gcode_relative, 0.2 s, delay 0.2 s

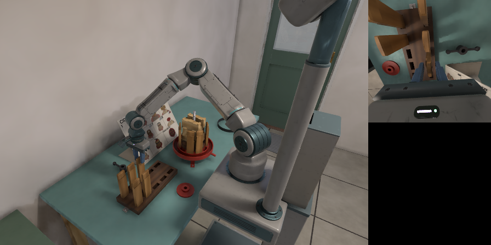R 537 145 164, 0 0 -100, 100 -1 0, 29. Base. Camera -82 738 894, 45 -72 -53, -85 -53 1

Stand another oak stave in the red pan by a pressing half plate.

G91 G1 X0.1 Y0.1 Z5.1 A0.0 B0.0 C0.0 S0.0
